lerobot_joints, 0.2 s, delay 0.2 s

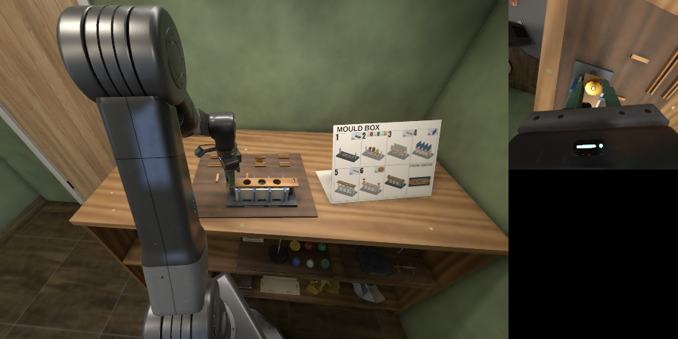R joints 31 28 96 0 56 70, 393 -278 960, 0 0 -100, 98 -19 0, 35. Torso joints 441. Base. Head -34 42. Camera -100 -49 1489, 61 -42 -67, -57 -82 0
{"j1.pos": 31.2, "j2.pos": 27.6, "j3.pos": 96.0, "j4.pos": 0.0, "j5.pos": 56.3, "j6.pos": 69.9, "grip.pos": 32, "t1.pos": 440.7, "forward.pos": 0.0, "left.pos": 0.0, "turn_left.pos": 0.0, "pan.pos": -34.4, "tilt.pos": 41.9}

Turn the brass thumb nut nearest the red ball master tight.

{"j1.pos": 31.2, "j2.pos": 27.7, "j3.pos": 96.0, "j4.pos": 0.0, "j5.pos": 56.3, "j6.pos": 17.0, "grip.pos": 32, "t1.pos": 440.7, "forward.pos": -0.2, "left.pos": 0.0, "turn_left.pos": 0.0, "pan.pos": -34.5, "tilt.pos": 41.9}
